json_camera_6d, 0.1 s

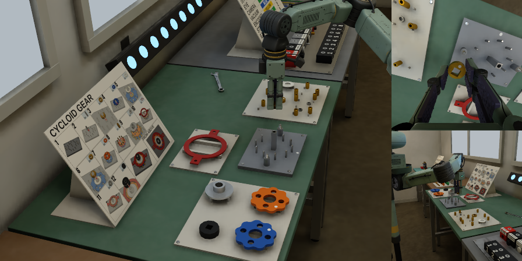R 239 -92 1659, 6 85 52, -6 53 -85, 31. Base. Camera 912, -6 -85 -52
{"arm": {"position": [0.239, -0.092, 1.659], "rotation": [0.997, -0.021, -0.080, -0.057, 0.526, -0.849], "gripper": 0.031}, "base": [0.000, 0.000, 0.000]}

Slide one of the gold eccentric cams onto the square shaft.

{"arm": {"position": [0.235, -0.068, 1.612], "rotation": [0.996, -0.084, 0.025, 0.065, 0.520, -0.852], "gripper": 0.027}, "base": [0.000, 0.000, 0.000]}
